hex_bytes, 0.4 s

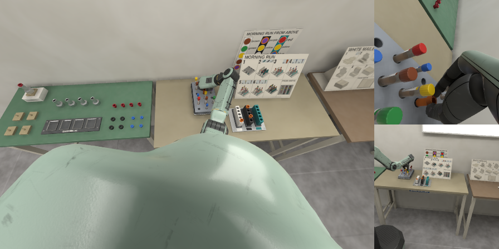R 124 763 646, 6 91 42, -99 0 14, 5, tips 19 39 149, 21 74 150, 8 53 78, -13 50 69. Base. Camera 853, 0 90 43, 100 0 0

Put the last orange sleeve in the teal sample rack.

7AD6495D7829811838FFF8008008008008008008007FA81D8007FA82A800800800
